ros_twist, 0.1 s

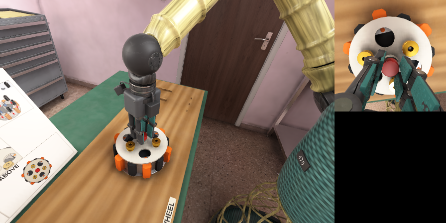R 659 70 115, -1 0 -100, -44 -90 0, 27. Camera 518 389 463, 18 -78 -60, -95 -30 10

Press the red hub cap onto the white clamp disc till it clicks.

twist: {linear: {x: -0.003, y: 0.002, z: -0.023}, angular: {x: 0.00, y: 0.00, z: 0.00}}
gripper: {position: 0.000}
